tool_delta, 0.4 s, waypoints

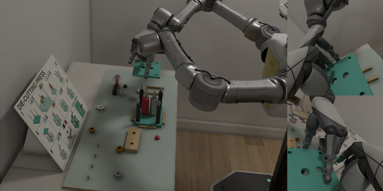R 23 747 1554, -13 97 -22, -73 -25 -64, 71, tips 9 -10 133, 16 109 135, 7 47 80, -11 44 72. L 54 746 1497, -2 97 24, 8 24 -97, 73, tips 9 11 132, 16 -109 135, 6 -47 80, -11 -44 72. Base. Camera 958, 3 51 86, 100 -5 0

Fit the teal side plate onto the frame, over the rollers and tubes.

R567548499496502502487t503523504i500499500m500500500r500500500 L506564466503501500484t505468504i500500500m500500500r500500500 B500500500
